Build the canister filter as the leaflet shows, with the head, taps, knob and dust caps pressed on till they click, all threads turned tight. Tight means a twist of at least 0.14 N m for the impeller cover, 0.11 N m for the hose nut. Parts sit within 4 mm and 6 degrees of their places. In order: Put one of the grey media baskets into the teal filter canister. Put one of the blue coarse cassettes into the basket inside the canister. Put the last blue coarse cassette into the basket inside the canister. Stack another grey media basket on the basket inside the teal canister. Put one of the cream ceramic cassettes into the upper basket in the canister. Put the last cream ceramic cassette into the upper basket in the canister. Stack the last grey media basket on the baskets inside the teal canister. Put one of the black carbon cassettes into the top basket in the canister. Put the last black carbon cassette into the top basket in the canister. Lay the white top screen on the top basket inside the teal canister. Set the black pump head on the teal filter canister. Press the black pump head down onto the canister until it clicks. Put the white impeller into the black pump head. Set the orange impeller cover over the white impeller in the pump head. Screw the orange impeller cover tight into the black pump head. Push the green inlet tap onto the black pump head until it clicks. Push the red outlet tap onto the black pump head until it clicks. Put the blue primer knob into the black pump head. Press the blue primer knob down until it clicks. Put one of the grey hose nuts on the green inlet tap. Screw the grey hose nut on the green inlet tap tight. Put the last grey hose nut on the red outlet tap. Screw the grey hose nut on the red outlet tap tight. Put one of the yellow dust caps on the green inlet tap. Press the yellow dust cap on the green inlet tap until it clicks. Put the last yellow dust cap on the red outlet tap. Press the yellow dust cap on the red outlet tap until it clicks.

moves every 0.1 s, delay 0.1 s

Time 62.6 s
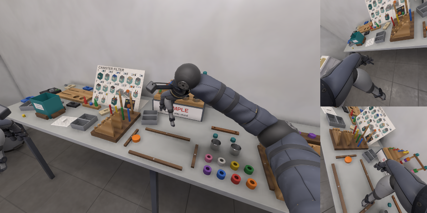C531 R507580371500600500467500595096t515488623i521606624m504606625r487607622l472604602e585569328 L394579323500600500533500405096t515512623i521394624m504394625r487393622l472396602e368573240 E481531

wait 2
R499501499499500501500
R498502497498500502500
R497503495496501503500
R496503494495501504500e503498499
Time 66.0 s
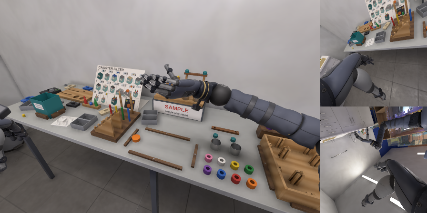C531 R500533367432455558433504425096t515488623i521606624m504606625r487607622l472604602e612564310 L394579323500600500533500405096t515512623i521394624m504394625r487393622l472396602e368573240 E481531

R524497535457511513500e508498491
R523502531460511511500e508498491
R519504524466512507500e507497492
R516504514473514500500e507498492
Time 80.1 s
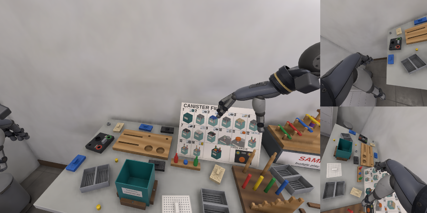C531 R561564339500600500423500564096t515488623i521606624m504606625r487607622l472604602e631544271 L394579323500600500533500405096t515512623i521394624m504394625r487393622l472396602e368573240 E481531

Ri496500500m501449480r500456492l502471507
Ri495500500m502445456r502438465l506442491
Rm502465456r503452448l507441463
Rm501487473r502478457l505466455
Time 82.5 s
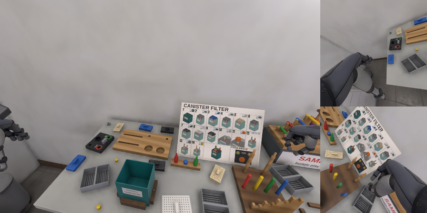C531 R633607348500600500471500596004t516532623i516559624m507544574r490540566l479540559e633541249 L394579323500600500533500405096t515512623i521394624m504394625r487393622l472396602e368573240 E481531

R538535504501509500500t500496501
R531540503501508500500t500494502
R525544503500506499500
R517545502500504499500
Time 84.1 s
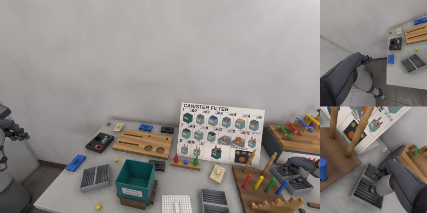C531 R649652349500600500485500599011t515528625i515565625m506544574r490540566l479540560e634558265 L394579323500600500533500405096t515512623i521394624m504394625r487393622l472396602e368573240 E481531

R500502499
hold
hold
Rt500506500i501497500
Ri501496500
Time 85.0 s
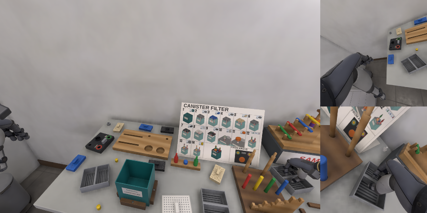C531 R650652349500600500485500599001t515535625i516560625m506544574r490540566l479540560e634558265 L394579323500600500533500405096t515512623i521394624m504394625r487393622l472396602e368573240 E481531

Rt499505499i500496500
Rt500502499i500499500
Rt500508497i501493497m500500499r500500499l500500499
Rt501514495i502486495m500500497r500500497l500500497
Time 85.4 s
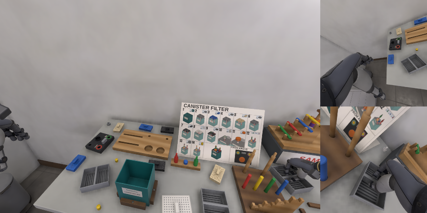C531 R650652349500600500485500599000t515538624i516558626m506544574r490540566l478540560e634558265 L394579323500600500533500405096t515512623i521394624m504394625r487393622l472396602e368573240 E481531

R500498500t502517493i503483493l501500497
R500488500i503484494m500500497r500500497
R500475499t502517494m500500497r500500497l501501498
R499463499t502516494m500500497l501500498
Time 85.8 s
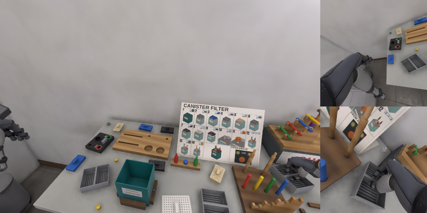C531 R650647349500600500485500599000t515539624i517557625m506544570r490540562l479540556e634556263 L394579323500600500533500405096t515512623i521394624m504394625r487393622l472396602e368573240 E481531

R499454500m500500497r500500497l500500498
R498449500m500500497r500500497l500500498
R495448499500499500500
R490449499500498501500m500500497r500501497l500501498e498481486
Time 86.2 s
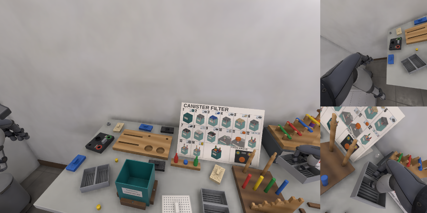C531 R649626349501600500484500599000t515539624i517557625m506544567r490540559l479540554e634548255 L394579323500600500533500405096t515512623i521394624m504394625r487393622l472396602e368573240 E481531

R484451499500497501500e497481487
R475456498500495500500m500500497l500501498e497484487
R467462497500493500500e496484487
R459470497500491500500m500501498r500501499
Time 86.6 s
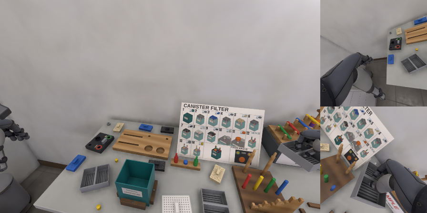C531 R638606348501600500477500597000t515539624i517557625m507544564r490541557l478541552e632540249 L394579323500600500533500405096t515512623i521394624m504394625r487393622l472396602e368573240 E481531

R454478497500491501500
R451487497500490501500
R449494496500490501500t503516494r499501499
R448498496500489500500
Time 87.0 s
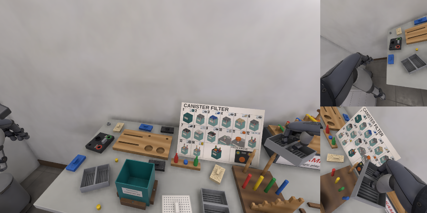C531 R617600347500600500463500593000t515539624i517557625m507545563r490542556l478541551e631536247 L394579323500600500533500405096t515512623i521394624m504394625r487393622l472396602e368573240 E481531

R448499496500489500500
R448500496500489501500
R448500496500490501500
R448500496500490500500
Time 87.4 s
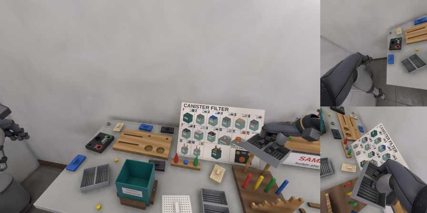C531 R594600345500600500449500586000t516539624i517557625m507545563r490542556l478541551e631536251 L394579323500600500533500405096t515512623i521394624m504394625r487393622l472396602e368573240 E481531

R448500496500489500500
R448500496500489501500
R448499496500490501500
R449500496500490500500
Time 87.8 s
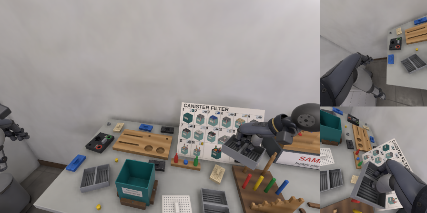C531 R571600343500600500436500576000t516539624i517557625m507545563r490542556l478541551e632539261 L394579323500600500533500405096t515512623i521394624m504394625r487393622l472396602e368573240 E481531

R449500496500489500500
R448500496500489501500
R448499496500490501500
R448499496500490500500
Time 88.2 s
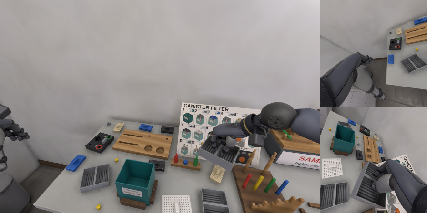C531 R549600341500600500424500565000t516539624i517557625m507545563r490542556l478541551e631551277 L394579323500600500533500405096t515512623i521394624m504394625r487393622l472396602e368573240 E481531

R448500496500489500500
R448500497500489501500
R448499496500490501500e463541550
R448499496500490500500e459534547
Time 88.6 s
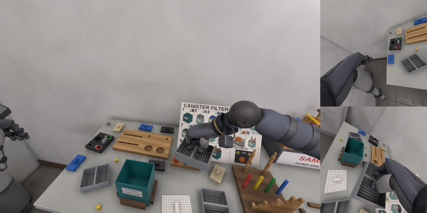C531 R526600339500600500415500552000t516539624i517557625m507545563r490542556l478541551e619573300 L394579323500600500533500405096t515512623i521394624m504394625r487393622l472396602e368573240 E481531

R447500495501489500500e456527543
R447500495500489500500
R448500495500490500500
R448500496500490500500
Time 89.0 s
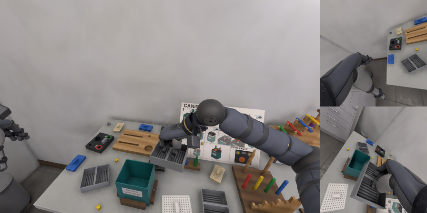C531 R503600337500600500407500538000t516539624i517557625m507545563r490542556l478541551e598583317 L394579323500600500533500405096t515512623i521394624m504394625r487393622l472396602e368573240 E481531

R449500496500489500500
R450505495501490501500
R454513495501491501500
R466524497500493501500
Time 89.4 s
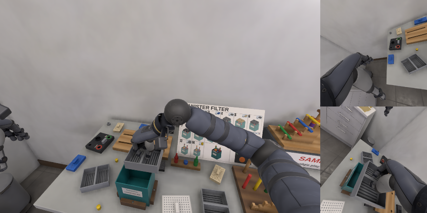C531 R481603336500600500403500523000t516539624i517557625m507545563r490542556l478541551e577587326 L394579323500600500533500405096t515512623i521394624m504394625r487393622l472396602e368573240 E481531

R480532499500496500500
R492531499500498500500t504516494i502484493r500501500
R498525499
R501514499
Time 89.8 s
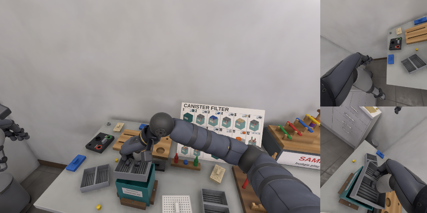C531 R475615335500600500402501519000t517539624i516557625m507545563r490543556l478541551e573593325 L394579323500600500533500405096t515512623i521394624m504394625r487393622l472396602e368573240 E481531

R501504500
hold
hold
R501501500502498501500
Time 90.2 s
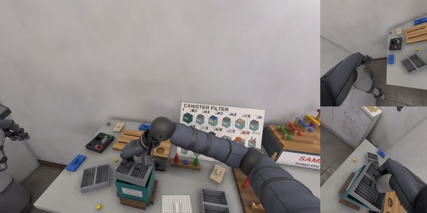C531 R475617335500600500402500519000t517539624i516556625m507545563r490543556l478541551e574594324 L394579323500600500533500405096t515512623i521394624m504394625r487393622l472396602e368573240 E481531

R501504500504495501500
R501505500504494500500t501516494
R501505500503495500500
R501508500502497500500
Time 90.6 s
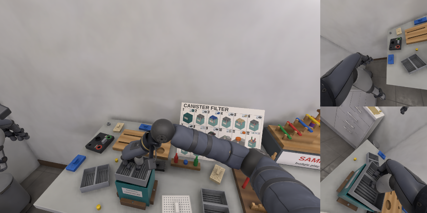C531 R476619336499600505401499512000t517539624i516557625m507545563r490543556l478541551e575595323 L394579323500600500533500405096t515512623i521394624m504394625r487393622l472396602e368573240 E481531

R500513499
R500523499
R500533500
R501538500
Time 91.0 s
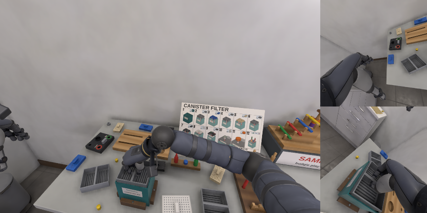C531 R476628335499600506401499511000t517539624i516557625m507545563r490543556l478541551e577599321 L394579323500600500533500405096t515512623i521394624m504394625r487393622l472396602e368573240 E481531

R501538500
R500538500
R500536500
R500527499
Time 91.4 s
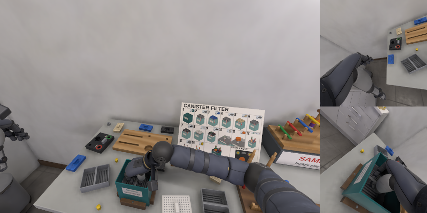C531 R476645336499600506401499511000t517539624i516557625m507545563r490543556l478541551e578605316 L394579323500600500533500405096t515512623i521394624m504394625r487393622l472396602e368573240 E481531

R500517500
R500510500
R500506500
R500503500
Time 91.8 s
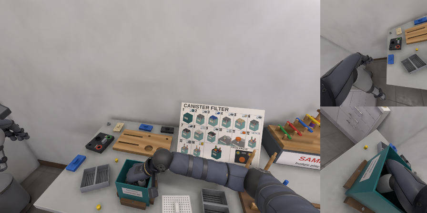C531 R476651336499600506401499511000t517539624i516557625m507545563r490543556l478541551e578607315 L394579323500600500533500405096t515512623i521394624m504394625r487393622l472396602e368573240 E481531

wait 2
Rt500512496i502488495
Rt500504499i501496499
R500499500t500499500i500501500
R500497500t501498500i500502500
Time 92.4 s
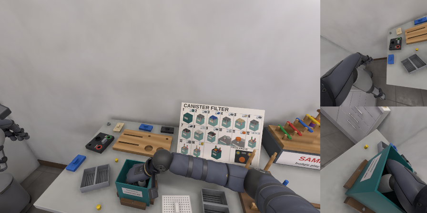C531 R476651336499600506401499511000t516538624i516557625m507545563r490543556l478541551e578607315 L394579323500600500533500405096t515512623i521394624m504394625r487393622l472396602e368573240 E481531

R500488500t500497500i499503500
R500476500t500497500
R500463500
R500455500t499497500m500500502r500500503l500499503e499481514
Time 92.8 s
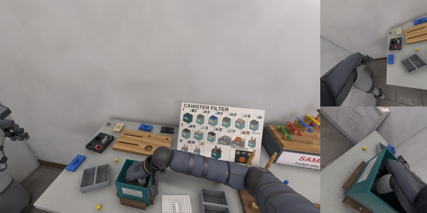C531 R476644336499600506401499511003t517535624i516560625m507545563r490543556l478541551e578604317 L394579323500600500533500405096t515512623i521394624m504394625r487393622l472396602e368573240 E481531

R500450500m500499507r500499504
R502449499t499498500i500501500m500499505r501496505l501497504
R512454500499502500500m500499507r500498505l501499504
R525461501499505500500m500500505r500500504l501499504
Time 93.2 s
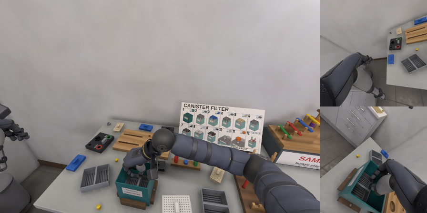C531 R477622335499600506401498511005t516533624i515561625m507544568r490540561l478539555e578595322 L394579323500600500533500405096t515512623i521394624m504394625r487393622l472396602e368573240 E481531

R538471502499508500500m500500505r500501503
R546479502499509500500r500500502l500500502
R550483502499509500500r500500502
R550483502499509500500l500500501
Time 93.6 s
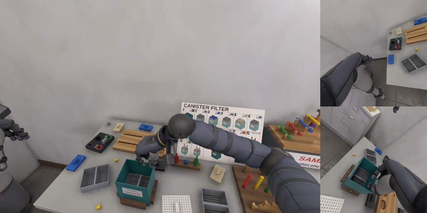C531 R494610336499600505403498523005t516532624i516562625m507544573r490541565l479539559e595588317 L394579323500600500533500405096t515512623i521394624m504394625r487393622l472396602e368573240 E481531

R549483502498510500500r500500501
R548483501498510500500
R548484501499509499500
R549483502499509499500
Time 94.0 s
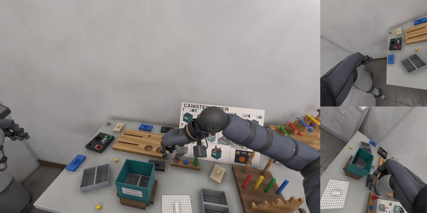C531 R515603337499600503407498537005t516532624i516562625m507544574r490541566l478539559e614577305 L394579323500600500533500405096t515512623i521394624m504394625r487393622l472396602e368573240 E481531

R549483502499510500500
R549483502499510500500
R549483502499509500500
R549483502498509500500
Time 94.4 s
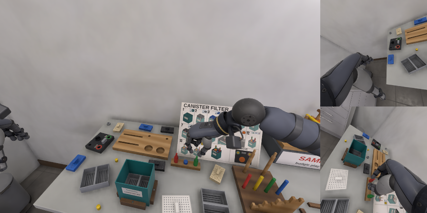C531 R537595338500600502414499550005t516532624i516562625m507544574r490541566l478539559e628559285 L394579323500600500533500405096t515512623i521394624m504394625r487393622l472396602e368573240 E481531

R545484502499509500500
R540486502499508500500e508469460
R533489502499507500500
R525492501499505500500
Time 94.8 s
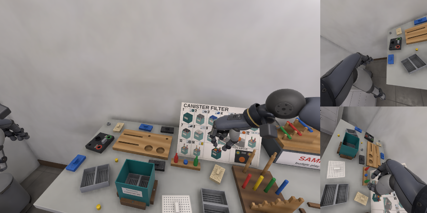C531 R556589339500600501421499561005t516532624i516562625m507544574r490541566l478539559e632544268 L394579323500600500533500405096t515512623i521394624m504394625r487393622l472396602e368573240 E481531

R513496501
R504499500500501500500
hold
hold
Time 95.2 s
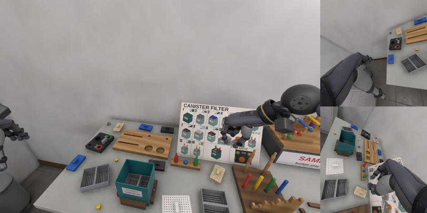C531 R561587339499600500423499564005t516532624i516562625m507544574r490541566l478539559e632542264 L394579323500600500533500405096t515512623i521394624m504394625r487393622l472396602e368573240 E481531

hold
Li499500500m500507500r500502500
Li497500500m500533494r500520501l501508504
Li495500500m501556473r501552487l503537506
Li495500500m502551457r502563458l507561486
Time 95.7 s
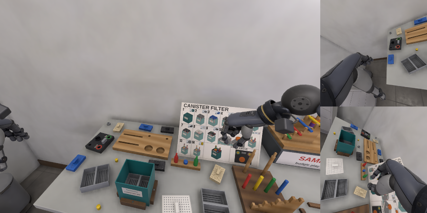C531 R561587339500600500423499564005t516532624i516562625m507544574r490541566l478539559e632542265 L394579323500600500533500405092t515512623i519394624m504415623r488406623l472400605e368573240 E481531

Lm502528460r502543447l506555457
Lr502515460l504527453
Lm500503491r501501486l501504471
Lm500501495r500500498l500499493
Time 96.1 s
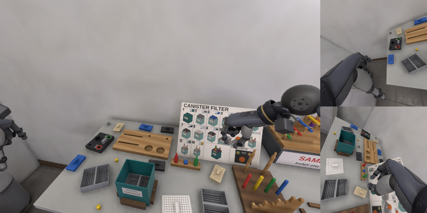C531 R561587339500600500423499564005t516532624i516562625m507544574r490541566l478539559e632542265 L394579323500600500533500405072t515512623i515395624m506456579r490460570l478462565e368573240 E481531

Lt500499500i500504501r500500497l501499497
L499506505500502500500t500490502i500515502
L499515512500504500500t500487501i500517501m500500499
L499525520500507500500t500485501i500513501
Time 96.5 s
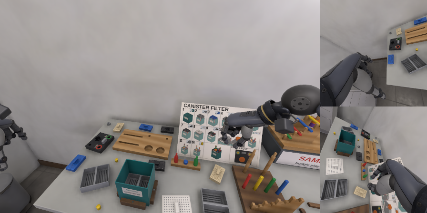C531 R561587339500600500423499564005t516532624i516562625m507544574r490541566l478539559e632542265 L394581325500600500531500405061t515507624i515404625m506457575r490460567l479461560e368575241 E481531

L498532527500509500500t500489500i500511500
L497536531500510500500t500488500i500512500
L497537531501510500500t500488500
L497538531501510500500t500490500i500505500
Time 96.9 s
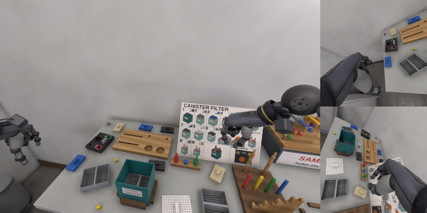C531 R561587339500600500423499564005t516532624i516562625m507544574r490541566l478539559e632542265 L393595336500600499517499402037t515491625i515420626m506457574r490460566l479461559e372581245 E481531

L497538531501510500500t500493499i501509499m500500499r500500499
L497538532501511500500t500502500i500501500m500499500
L498538532500511500500t500497499i500505499m500499500
L498537532501510500500t500499500i499496500m500500501
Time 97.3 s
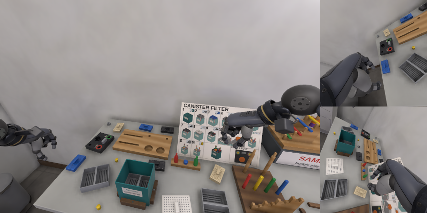C531 R561587339500600500423499564005t516532624i516562625m507544574r490541566l478539559e632542265 L391612350500600499501499400028t515485624i516426625m506456574r490460566l479461559e377587253 E481531

L497537532501510501500
L497538532501511501500
L497537532501511500500
L498537527501509500500
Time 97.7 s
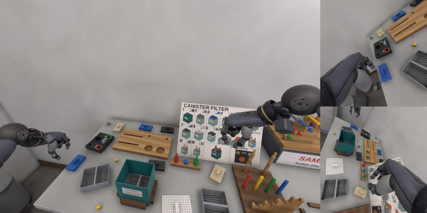C531 R561587339500600500423499564005t516532624i516562625m507544574r490541566l478539559e632542265 L390628364500600499485499401027t515482624i515424625m506457575r490460566l479461559e386591264 E481531

L498535521501506500500
L499531512501504500500
L499525505
L499516501
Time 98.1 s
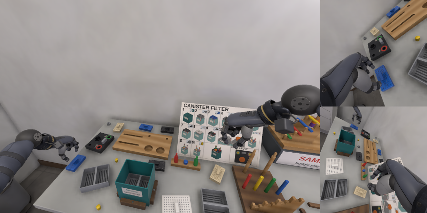C531 R561587339500600500423499564005t516532624i516562625m507544574r490541566l478539559e632542264 L389643371500600500477500403027t515482624i515423625m506457575r490460566l479461559e394593271 E481531

L500506500
hold
hold
L499507500
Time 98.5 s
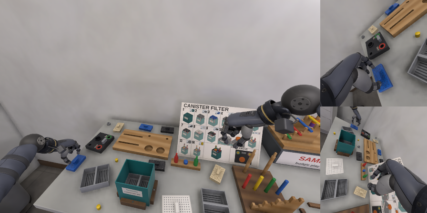C531 R561587339500600500423499564005t516532624i516562625m507544574r490541566l478539559e632542265 L390646372500600500477500403027t515482624i515423625m506457575r490460566l479461559e395594271 E481531

L499515500
L500516500
L500511500500500501500
L500506499
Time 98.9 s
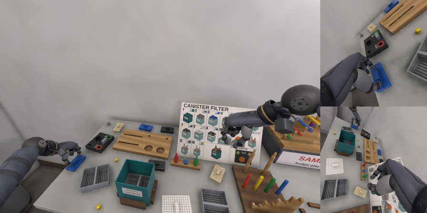C531 R561587339500600500423499564005t516532624i516562625m507544574r490541566l478539559e632542265 L389651372500600500477500403027t515482624i515423625m506457575r490460566l479461559e397595272 E481531

hold
hold
Lt500496500i500504500
Lt500495500
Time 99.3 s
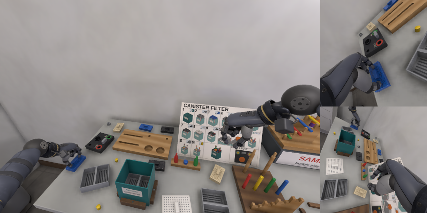C531 R561587339500600500423499564005t516532624i516562625m507544574r490541566l478539559e632542265 L389652372499600500477500403026t515482624i515424625m506457575r490460566l479461559e397595272 E481531

Li500504500
Lt499496500i500504500
Lt500497500i500504500
Lt500497500i500504500
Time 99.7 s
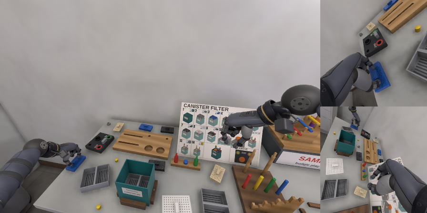C531 R561587339500600500423499564005t516532624i516562625m507544574r490541566l478539559e632542265 L389652372499600500477500403019t515477624i515428625m506457575r490460566l479461559e397595272 E481531

Lt500497500i500504500
Lt500497500i500504500
Lt500496500i500504500
Lt500501500i500502500
Lt500497499i500504499m500500499
Lt500492498i501508498m500500497r500499498l500500498
L500498500t501488497i502511497r500500497
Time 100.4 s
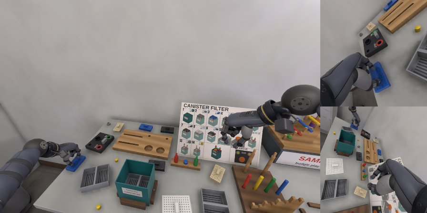C531 R561587339500600500423499564005t516532624i516562625m507544574r490541566l478539559e632542265 L389652372499600500477500403015t515474624i515432625m506457574r490460566l479461559e397595272 E481531

L500488500m500500497r500500497l500500497
L502476499m500500497r500500497e490492496
L510466496m500500497r500500497l501500498e485491491
L520462492m500500497r500500497l501499498e484493489
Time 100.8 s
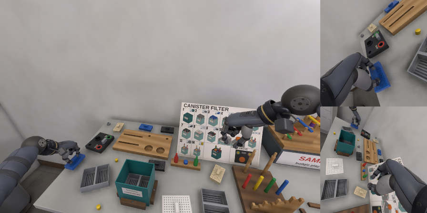C531 R561587339500600500423499564005t516532624i516562625m507544574r490541566l478539559e632542264 L390646371499600500477500403013t515473624i516433625m506457570r490460562l479460556e393593269 E481531

L531467488m500500497r500500497l501499498
L540476485500499500500
L545483483m500500497r500499497l500500498
L547485483499499499500
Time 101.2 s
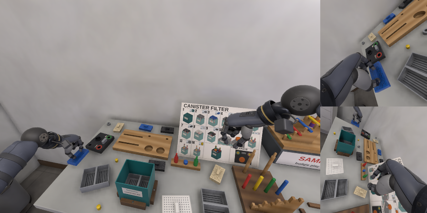C531 R561587339500600500423499564005t516532624i516562625m507544574r490541566l478539559e632542265 L405633366499600501478500402013t515473624i516433625m506456567r491460559l479460554e388594264 E481531

L547486483m500500497l500500498
L547486483
L547486482500499500500i500510498m500499498r499499499l500499499
L547485482
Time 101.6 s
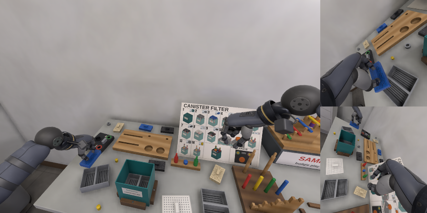C531 R561587339500600500423499564005t516532624i516562625m507544574r490541566l478539559e632542265 L425626358499600500479500402013t515473624i516433625m506456564r491459557l479459552e389596263 E481531

L546485483
L546485483499499500500t502490498m500499500r500498499
L546486483e513499514
L546486483e514498516
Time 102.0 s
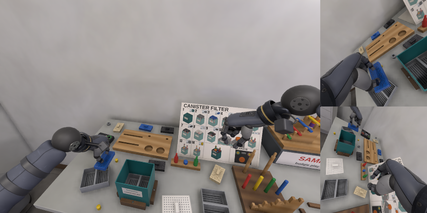C531 R561587339500600500423499564005t516532624i516562625m507544574r490541566l478539559e632542265 L446620351499600500481500402014t516473624i515433625m506455563r490458556l478459551e394597268 E481531

R500500500 L546486483
L547485483500499500500
L547485483
L545487483t500490497i502511497
